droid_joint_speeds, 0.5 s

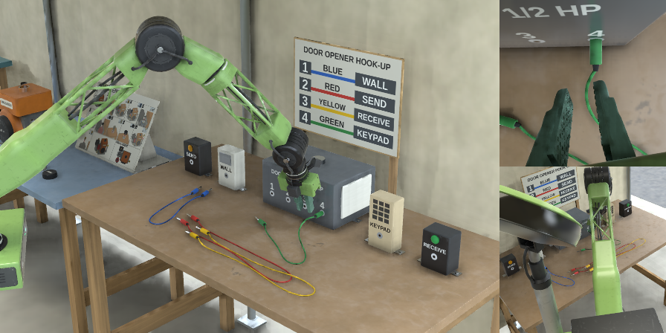R joints 5 47 91 32 31 -76, 1001 -21 871, 27 25 -93, 71 -71 1, 24. Torso joints 593. Base. Camera 387 -2067 1880, 20 90 -38, 98 -22 -2

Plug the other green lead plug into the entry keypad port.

[0.00, -0.03, 0.06, -0.01, 0.38, -1.05, 0.77, 0.000, 0.000, 0.000, 0.000]
